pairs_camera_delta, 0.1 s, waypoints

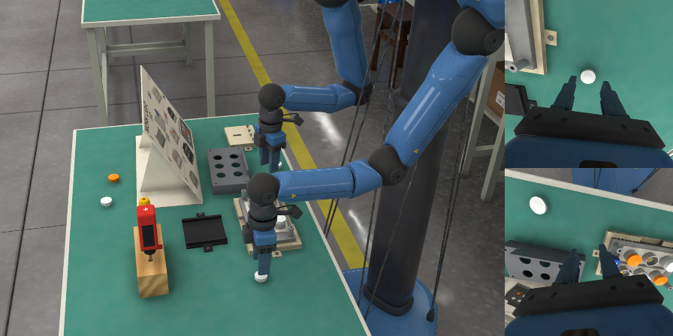R 49 -11 1804, -1 83 56, 54 47 -70, 38. L 22 233 1505, -1 83 56, 20 55 -81, 46. Base. Camera 1089, 1 -83 -56

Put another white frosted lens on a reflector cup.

R: position x=+0 y=+1 z=+0 | L: position x=-1 y=+27 z=+20 rotation rx=+0.5 ry=-0.3 rz=-0.3 | base forward=+0 left=+0 turn_left=+0.0
